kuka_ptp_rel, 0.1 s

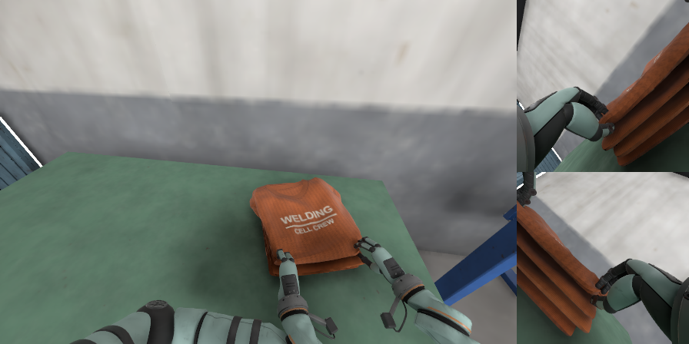R joints -6 43 -13 116 15 -8 26, 459 -257 73, 67 26 -69, 64 26 72, 13, tips 13 28 104, 18 53 105, 3 53 105. L joints 43 7 -81 98 4 -138 142, 412 -40 72, 71 15 -69, -68 -15 -72, 12, tips 13 -28 104, 18 -53 105, 3 -53 105. Torso joints 260. Base. Head 4 32. Camera 138 5 599, 78 6 -62, 7 -100 -1

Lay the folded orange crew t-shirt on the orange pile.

R: PTP_REL {A1 -0.12, A2 0.08, A3 0.12, A4 0.32, A5 0.10, A6 -0.23, A7 0.10}
R: GRIP(24.7)
R: SET_thumb({thumb_x -0.3, thumb_y -2.1, thumb_z 0.0})
R: SET_index({index_x 0.1, index_y 1.1, index_z -0.1})
R: SET_middle({middle_x 0.0, middle_y 1.5, middle_z -0.2})
L: PTP_REL {A1 -0.09, A2 -0.02, A3 0.07, A4 0.25, A5 -0.03, A6 -0.18, A7 -0.14}
L: GRIP(25.8)
L: SET_thumb({thumb_x 0.3, thumb_y 2.3, thumb_z 0.0})
L: SET_index({index_x 0.0, index_y -1.6, index_z 0.1})
L: SET_middle({middle_x 0.0, middle_y -1.3, middle_z 0.1})
